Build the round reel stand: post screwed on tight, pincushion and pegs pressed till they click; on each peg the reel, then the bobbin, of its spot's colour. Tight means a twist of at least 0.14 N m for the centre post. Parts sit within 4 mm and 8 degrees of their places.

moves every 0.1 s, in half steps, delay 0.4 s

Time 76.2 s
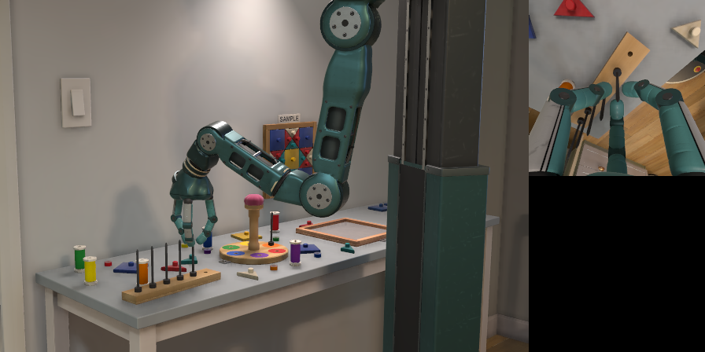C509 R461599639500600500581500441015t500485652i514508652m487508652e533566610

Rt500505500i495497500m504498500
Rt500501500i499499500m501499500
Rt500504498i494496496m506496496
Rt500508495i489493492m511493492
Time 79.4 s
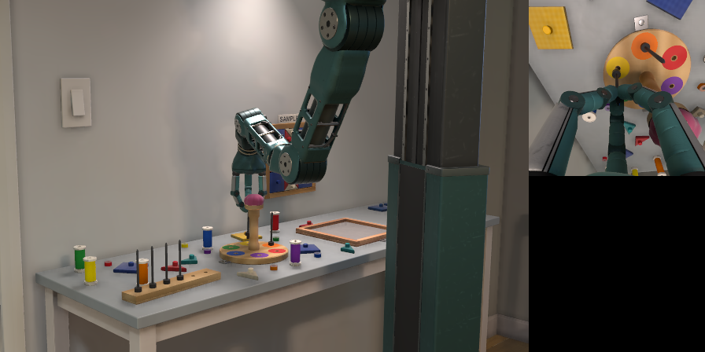C509 R490595716500600500507500400000t500493652i507504652m492504652e523556644

R499510498496500498500
R497516500
R498520501
R502520499
R502520496
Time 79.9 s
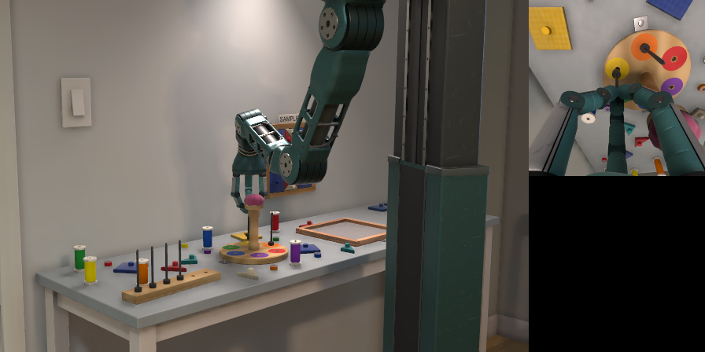C509 R490596716500600499507499400000t500493652i507504652m492504652e523555644

R500520497
hold
hold
hold
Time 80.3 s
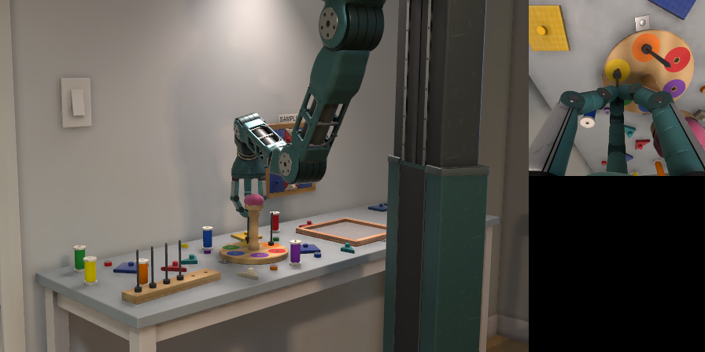C509 R490598716501600499507499400000t500493651i507504652m492504652e523556644

R502508496
R503496493
R500488497
R498480501
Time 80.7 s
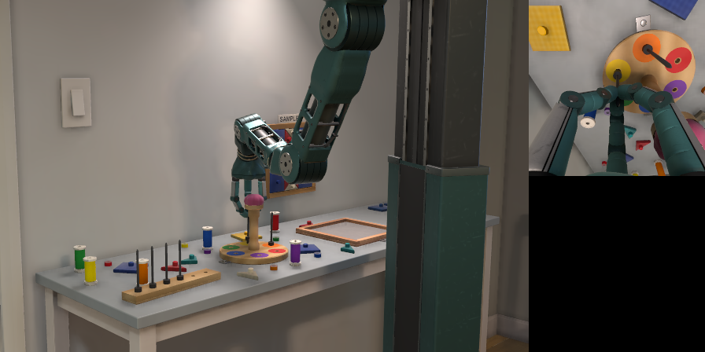C509 R490598717500600499507499400000t500493651i507504652m493504652e523555644

R500484500
hold
hold
hold
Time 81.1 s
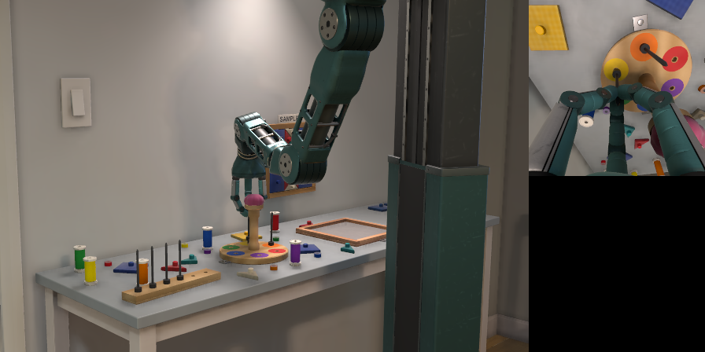C509 R490596716501600498507498400000t500493652i507504652m492504652e522555644

R500508500
R501514502498500501500
R503518500
R500518500
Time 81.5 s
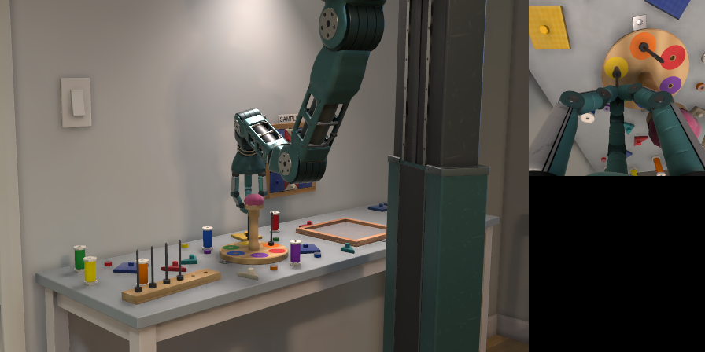C509 R490595716501600498507498400000t500493652i507504652m492504652e522555644

R499518498
R499518498
R500516497500500500500
hold
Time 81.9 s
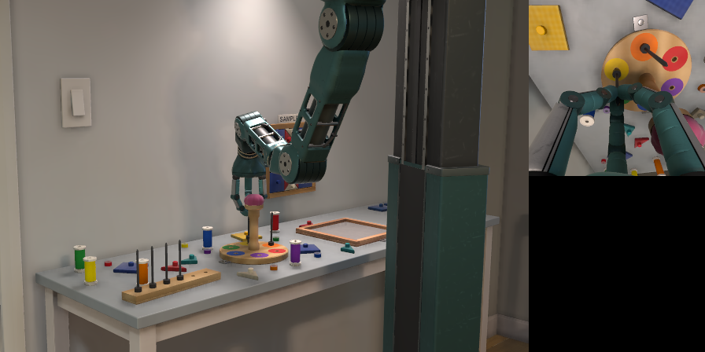C509 R490598716500600497507497400000t500493651i507504652m492504652e523556644

hold
hold
R500506497t500504498i493496496m507496496
R500502497t500500501i499500500m501500500
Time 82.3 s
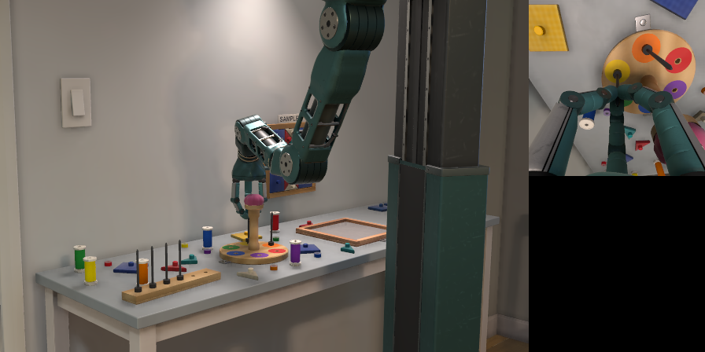C509 R490599716500600498507499400000t500493651i507504652m493504652e523556644

R499502498t500499500i501500500m499500500
R500502500t500499500i501501500m499501500
R500500500t500498499i501501499m498501499
R500494500t500497500i502501500m498501500
R499486498t500496500i503502500m497502500
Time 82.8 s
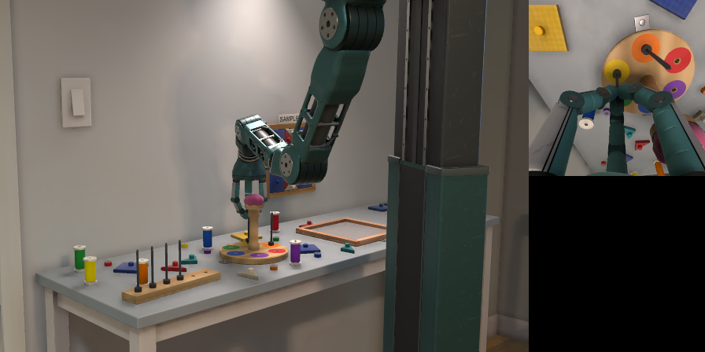C509 R490599716500600498507498400002t500492652i508505652m492505652e523556644

R499478498503500500500
R499474498t500498500
R500476497503500500500t500502501i498499501m502499501
R500482500t500504500i496498500m503498500
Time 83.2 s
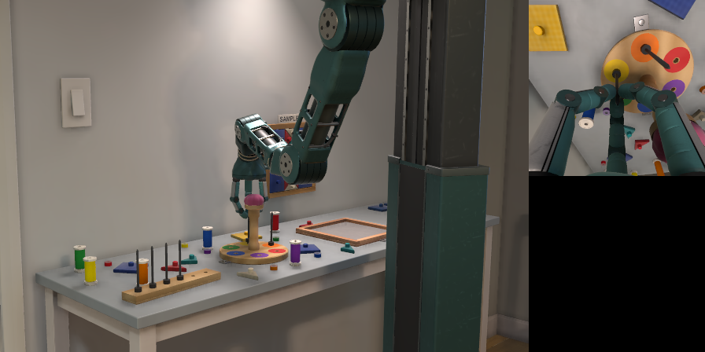C509 R490598716500600498507498400008t500488652i511506652m489506652e523556644

R500490500t500505500m504498500
Rt500505500i495497500m505497500
R500504500t500504500i496498500
R500510500t500504500i495497500m504497500
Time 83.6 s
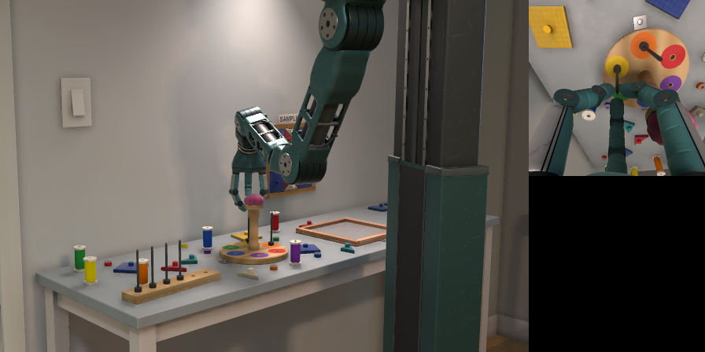C509 R490593716500600500507500400009t500488653i511507653m489507653e523556644

R500516500t500504498i495497497m505497497
R502518499t500506497i492496495m508495495
R502522499t500507496i492495494m508495494
R500528497i491495495m509495495
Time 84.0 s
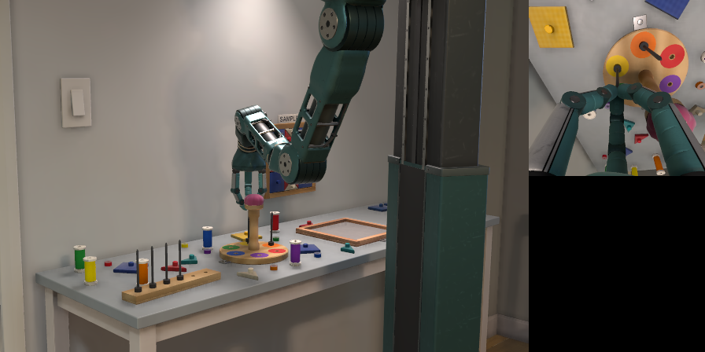C509 R490593716500600500507500400000t500493653i507504653m492505654e523556644

R500530497t500508496i490494494m510495494
R501530494t500509495i489494493m511494493
R500522497i488493493m512493493
Rt500510495i487492492m513492492
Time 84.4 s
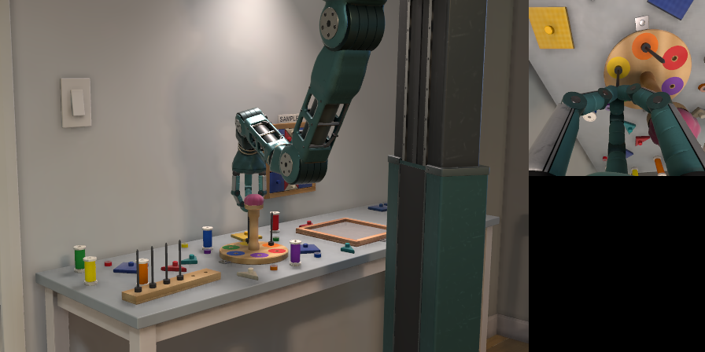C509 R490594717499600501507501400000t500494652i506503652m494504652e523556644

Rt500511494i486492491m514492491
R502520496t500508496i489493494m511493494
R502512496t500503499i496498498m504498498
R500504497t500499500i501500500m499500500
R500504497t500499500i501501500m499501500
R500502497t500498500i501501500m498501500
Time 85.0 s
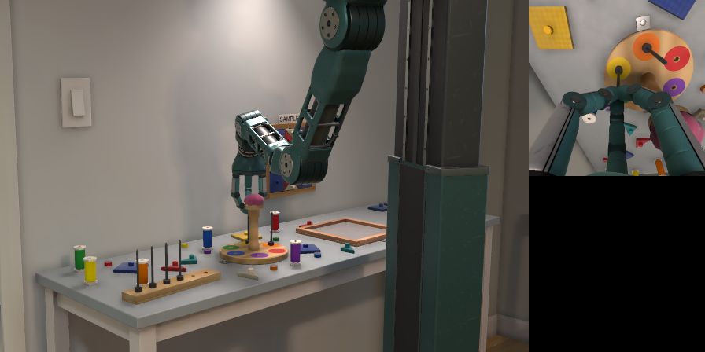C509 R490595716499600501507501400000t500495652i506503651m494504652e523556643

R499490498t500498500i502501500m498501500
R496474498
R478452493500496500500t500493500i506503500m495503500
R461440483500492500500t500493500
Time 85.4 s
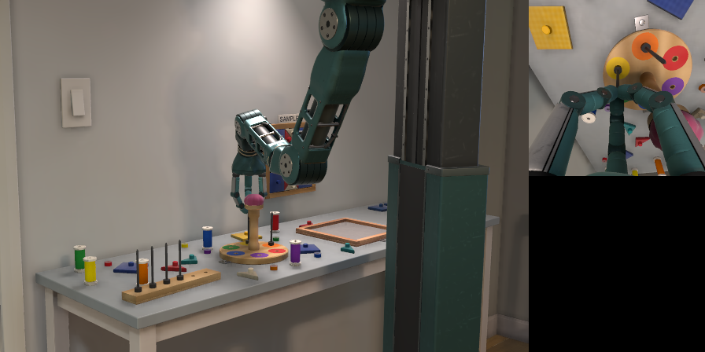C509 R490595716500600500507500400000t500493652i508504652m492505652e523556643

R449448463500486500500
R447468442500480500500i502501501
R455490419499474498500t500499500
R463504403499472498500
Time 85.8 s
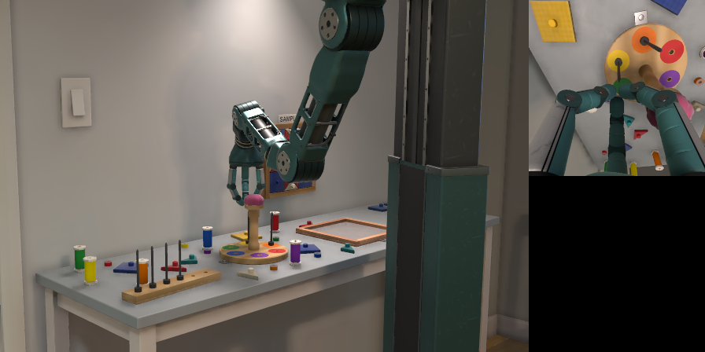C509 R486586714500600500510500401011t500486652i512507652m488507652e520554645

R471514398500470500500
R476516397498470501500m499500500
R476516397498472501500
R473514397498472501500
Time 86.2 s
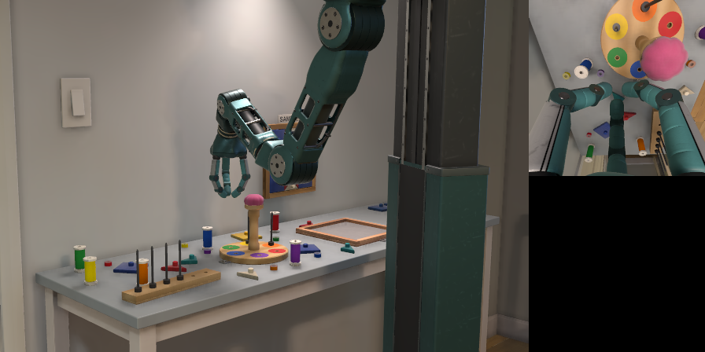C509 R476583698501600500528500404015t500484652i514508653m487508652e518557637

R471512398497470500500
R471512398499470498500
R470510399500472500500
R468510400498472501500
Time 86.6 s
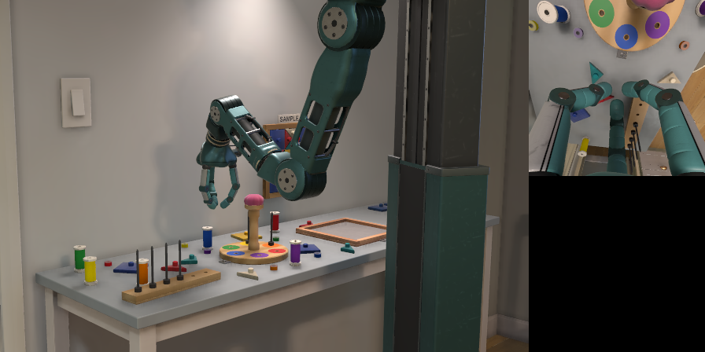C509 R470586676500600501548501412016t500484652i514508653m486508652e522562624

R466508401498472501500
R466506404498472501500
R467506416497476500500
R471506432497480500500
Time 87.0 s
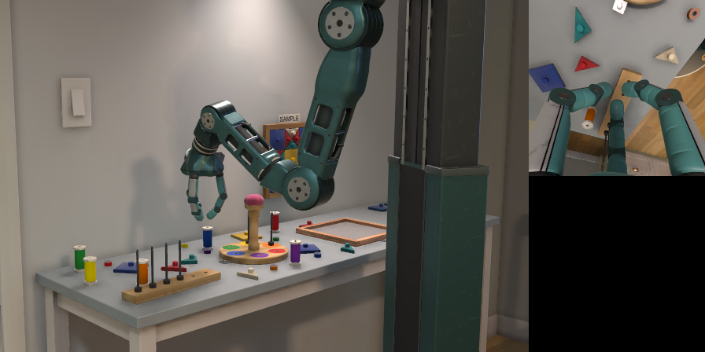C509 R463588654500600501566500425016t500484652i514508653m486508652e526565615

R479506453498486501500
R487506472498492501500
R495504486
hold
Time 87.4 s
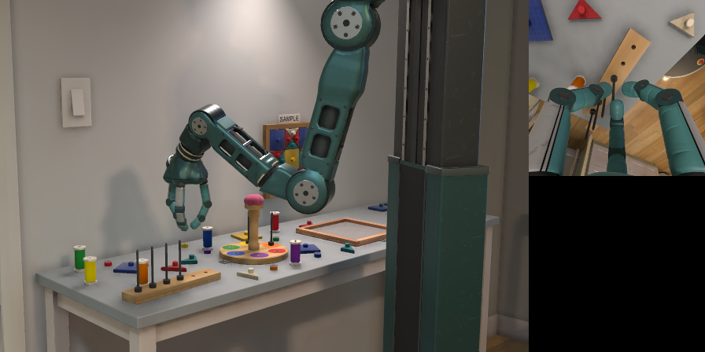C509 R456589635500600500579500438016t500484652i514508653m486508652e525565611

R501500502500500500500
hold
R500502500
R500512500
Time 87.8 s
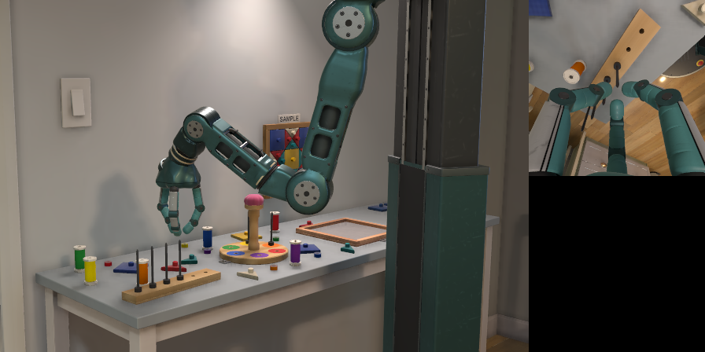C509 R455590631500600500581500441016t500484652i514508653m486508652e525565610

R500522500
R501530502
R500534500
R500532500
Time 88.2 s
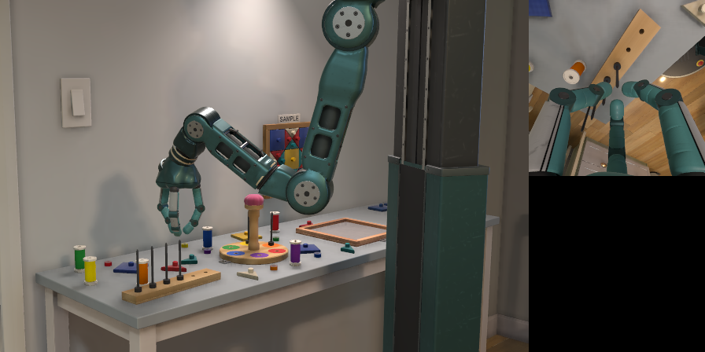C509 R455591631500600500581500441016t500484652i514508653m486508652e526565610

R500524500t500502500i497498500m502499500
R500512500t500504500i495497500m504498500
R500504500
R500502500t500504500i495497499m504498500
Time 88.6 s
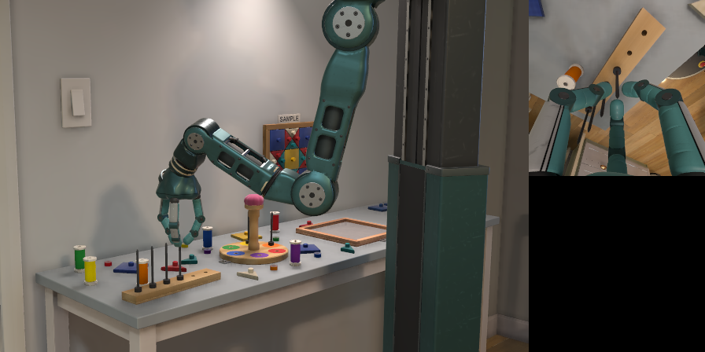C509 R455598631500600500581500441016t500484652i514508653m486508652e529566610

Rt500504500i495497499m504498500
Rt500504500i496497500m504498500
Rt500504500i501500500m500500499
Rt500501499i497499498m503498498
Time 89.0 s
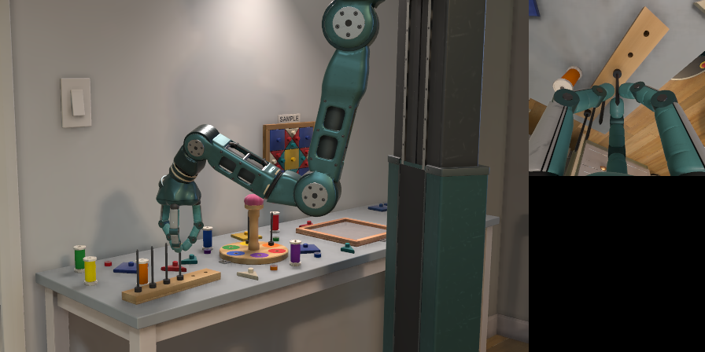C509 R455600631500600500581500441006t500488652i509505653m490506652e529566609

Rt500504497i492495495m508495495
R500498500t500508495i486492492m513492493
R500490500t500510495i486492491m514492492
R500480500
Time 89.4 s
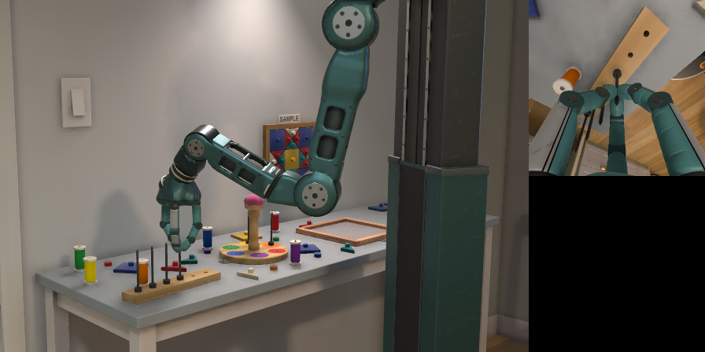C509 R455600631500600500581500441003t500491653i508505653m490506652e529566609

R500466500
R501458502
R506462508500502500500
R513472518500504500500
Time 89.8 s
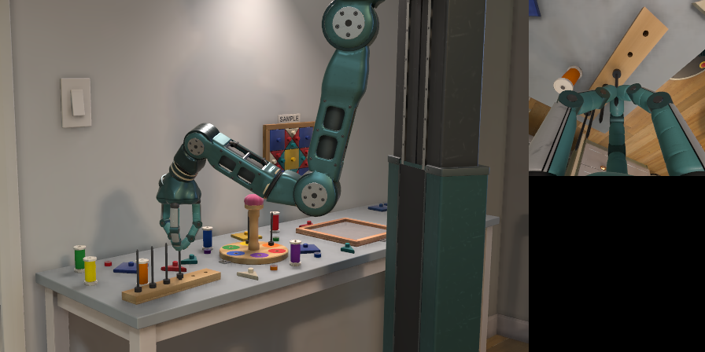C509 R455598631500600500581500441000t500492652i506504652m492505652e529566609

R528480536500512500500
R545484556500518500500
R560486570500524500500
R568488574502528499500
